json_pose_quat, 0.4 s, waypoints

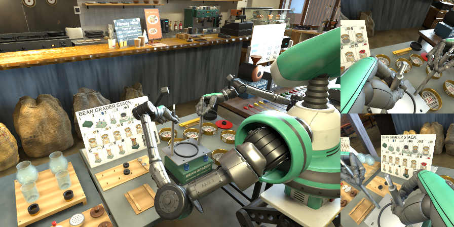R 483 57 310, -25 74 -62, 95 31 -1, 0, tips 13 40 123, 18 51 124, 5 58 125, -10 43 56, -22 42 51. L 484 204 313, -25 -72 -65, -95 31 3, 0, tips 16 -44 122, 25 -49 125, 7 -49 125, -10 -43 56, -22 -42 51. Base. Camera -212 717 790, 73 -51 -45, -56 -83 1
{"right": {"position": [0.483, 0.057, 0.310], "rotation": [0.355, -0.533, -0.726, -0.252], "gripper": 0.000, "thumb": [0.013, 0.040, 0.123], "index": [0.018, 0.051, 0.124], "middle": [0.005, 0.058, 0.125], "ring": [-0.010, 0.043, 0.056], "little": [-0.022, 0.042, 0.051]}, "left": {"position": [0.484, 0.204, 0.313], "rotation": [0.348, 0.540, -0.730, 0.235], "gripper": 0.000, "thumb": [0.016, -0.044, 0.122], "index": [0.025, -0.049, 0.125], "middle": [0.007, -0.049, 0.125], "ring": [-0.010, -0.043, 0.056], "little": [-0.022, -0.042, 0.051]}, "base": [0.000, 0.000, 0.000]}

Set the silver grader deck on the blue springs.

{"right": {"position": [0.483, 0.032, 0.306], "rotation": [0.354, -0.536, -0.724, -0.253], "thumb": [0.019, 0.065, 0.111], "index": [0.020, 0.038, 0.118], "middle": [0.005, 0.045, 0.119], "ring": [-0.011, 0.042, 0.056], "little": [-0.021, 0.042, 0.050]}, "left": {"position": [0.483, 0.192, 0.311], "rotation": [0.343, 0.541, -0.730, 0.236], "thumb": [0.019, -0.068, 0.110], "index": [0.019, -0.033, 0.118], "middle": [0.004, -0.035, 0.116], "ring": [-0.011, -0.043, 0.056]}}
